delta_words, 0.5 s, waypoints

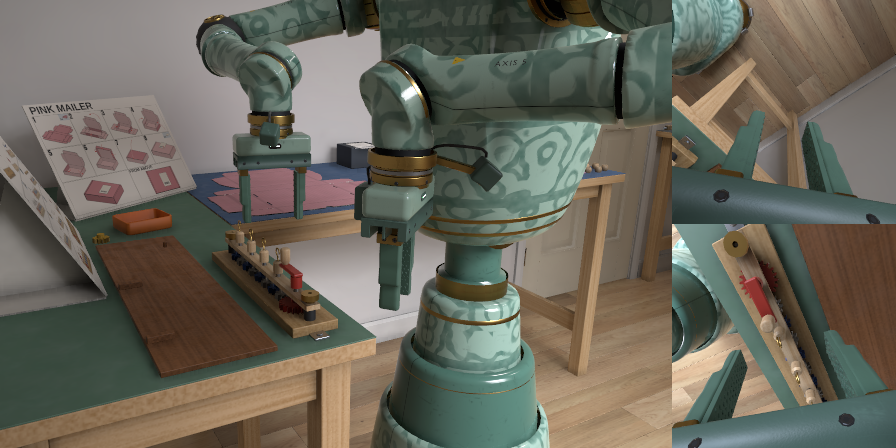R -96 245 916, 0 100 0, -95 0 -30, 70. L 67 250 613, -1 100 1, -36 0 -93, 35. Base. Camera 403, 0 28 96, 100 -1 0

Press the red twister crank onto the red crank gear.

R left 63 up 27 away 68 cw 18
